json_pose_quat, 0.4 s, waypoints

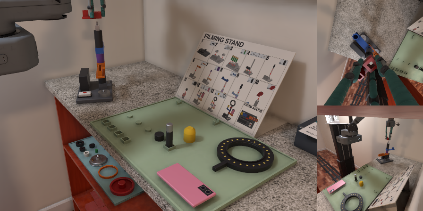R 482 321 1227, 0 -1 -100, 90 -44 1, 40. Camera -2 -810 1386, 52 74 -43, 82 -57 -1
{"arm": {"position": [0.482, 0.321, 1.227], "rotation": [0.006, 0.848, 0.530, -0.002], "gripper": 0.040}}

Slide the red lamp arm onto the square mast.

{"arm": {"position": [0.480, 0.327, 1.216], "rotation": [0.004, 0.848, 0.530, 0.002], "gripper": 0.032}}
